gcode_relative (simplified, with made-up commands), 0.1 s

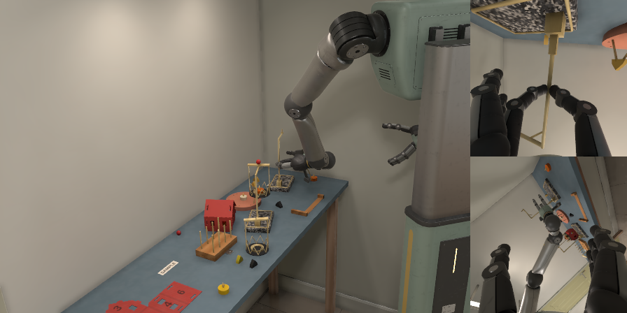R 314 -65 268, 56 75 -34, -61 10 -79, 126, tips 0 -75 145, 23 74 147, 0 74 147, -23 74 147. L 607 283 129, 78 58 -26, -60 80 -2, 0, tips 0 10 144, 23 -79 145, 0 -8 146, -23 -79 145. Base. Camera -1167 870 871, 91 -20 -35, -23 -97 -5

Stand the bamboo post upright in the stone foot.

T2 G91 G1 X-0.3 Y-0.2 Z-1.8
